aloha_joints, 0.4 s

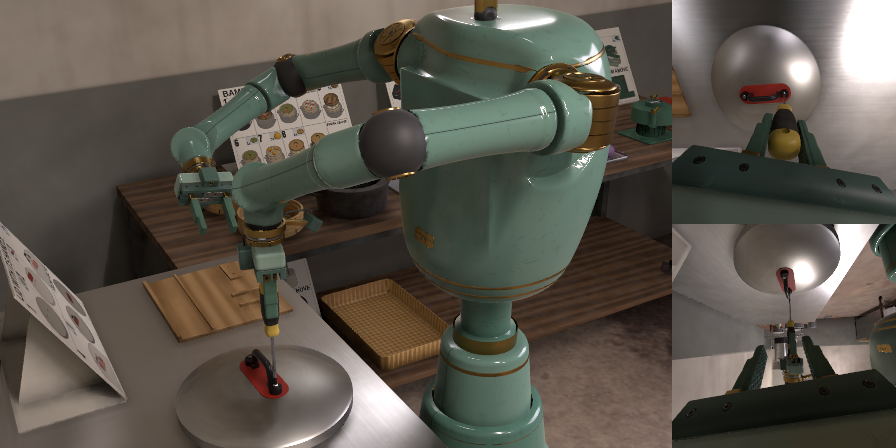R joints 54 67 -72 88 -56 68 56, 441 -266 268, 9 87 -48, -99 2 -16, 50. L joints 96 4 -118 82 -102 74 -140, 446 -5 227, 1 0 -100, 25 97 0, 33. Torso joints 471. Base. Camera 874 1126 913, -40 -82 -41, -89 46 -3
[1.682, 0.072, -2.060, 1.428, -1.784, 1.294, -2.452, 0.30, 0.941, 1.163, -1.261, 1.528, -0.980, 1.190, 0.980, 0.45, 0.471, 0.000, 0.000, 0.000]

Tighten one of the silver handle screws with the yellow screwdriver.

[1.635, 0.095, -1.992, 1.426, -1.867, 1.361, -1.654, 0.00, 0.939, 1.161, -1.262, 1.524, -0.980, 1.191, 0.976, 0.45, 0.472, 0.000, 0.000, 0.000]
